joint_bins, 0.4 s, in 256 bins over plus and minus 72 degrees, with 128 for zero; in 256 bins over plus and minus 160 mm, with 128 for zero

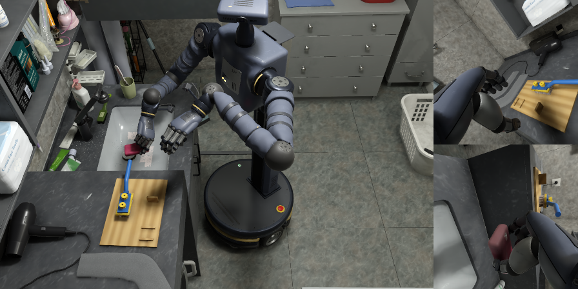R joints 23 26 -32 119 32 -70 -42, 532 -93 982, 59 -15 -80, 25 97 1, 33, tips 15 13 124, 15 77 125, 6 45 63, -10 43 56, -22 42 50. L joints 99 53 -76 137 44 -99 84, 503 189 1246, 46 7 -89, -87 -15 -46, 66, tips 15 -6 124, 21 -87 125, 4 -87 125, -13 -87 122, -27 -89 109. Torso joints 771. Base. Camera 871 1036 2323, -35 -54 -77, -82 57 -3

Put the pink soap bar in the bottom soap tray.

128 127 129 128 128 127 128 46 128 128 128 128 128 128 128 128 128 128 128 128 128 128 128 128 128 128 128 128 128 128 176 128 128 128 128 128 128 128 128 128 128 128 128 128 128 128 123 128 128 128
